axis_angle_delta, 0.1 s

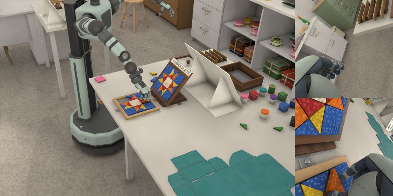R 589 -491 888, 0 1 -100, 93 -36 0, 10, tips 12 23 105, 13 55 105, 6 37 56, -8 35 50. L 441 399 1050, -1 1 -100, -99 -17 1, 81, tips 13 10 103, 18 -89 104, 3 -89 105, -11 -90 102. Base. Camera 1079 -1881 1929, -27 77 -57, 94 33 0

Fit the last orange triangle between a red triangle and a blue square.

right position: 0.0 0.0 -0.2; gripper: 0.0; thumb: 0.0 0.6 -0.1; index: 0.1 -0.6 -0.2; middle: 0.0 0.0 0.0; ring: 0.0 0.0 0.0
left position: 0.0 0.0 0.0
base: 0.0 0.0 0.0
